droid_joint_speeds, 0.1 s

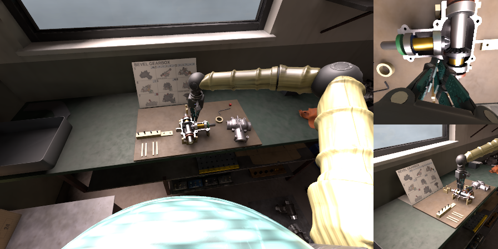R joints 95 33 71 99 93 73 -101, 746 -70 98, -1 1 -100, 23 97 1, 5. Torso joints 709. Base. Head -2 49. Camera 128 -3 735, 66 -2 -75, -3 -100 0

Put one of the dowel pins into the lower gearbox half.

[0.00, -0.02, 0.00, -0.01, 0.00, 0.00, 0.01, 1.00, 0.000, 0.000, 0.000, 0.00, 0.00, 0.00]
